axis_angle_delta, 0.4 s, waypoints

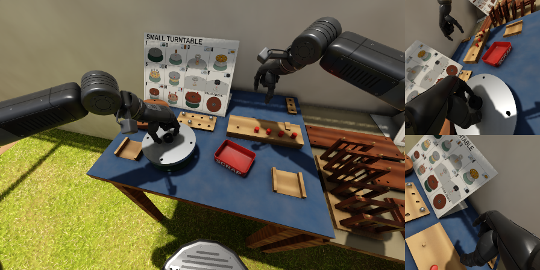R 641 -153 151, 0 0 -100, 96 29 0, 48, tips 15 4 125, 15 89 125, 7 44 74, -10 40 66, -22 39 59. L 457 160 92, 0 1 -100, -63 77 1, 24, tips 15 -19 124, 15 -74 125, 6 -43 73, -10 -40 64, -22 -40 56. Base. Head 6 40. Camera 156 9 465, 65 8 -76, 10 -100 -2

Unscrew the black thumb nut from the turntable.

right position: 0.0 0.0 0.0; thumb: 0.0 0.1 0.0; index: 0.0 0.0 0.0; middle: 0.0 0.0 0.0; ring: 0.0 0.0 0.0; little: 0.0 0.0 0.0
left position: 0.1 -0.1 0.0; rotation: -0.01 0.00 -1.00 48.2; thumb: 0.0 0.0 0.0; index: 0.0 0.0 0.0; middle: 0.0 0.0 0.1; ring: 0.0 0.0 0.2; little: 0.1 0.0 0.3
base: 0.0 0.0 0.0
